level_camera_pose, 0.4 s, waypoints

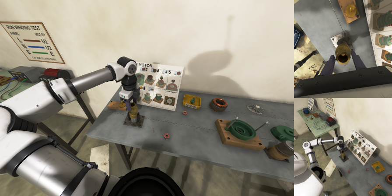R -82 389 384, 0 100 0, 42 0 91, 51. Base. Camera 529, 0 66 75, 100 0 0
R479597346500600500542500591051 B500500500

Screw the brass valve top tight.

R479597346499600500500500600011
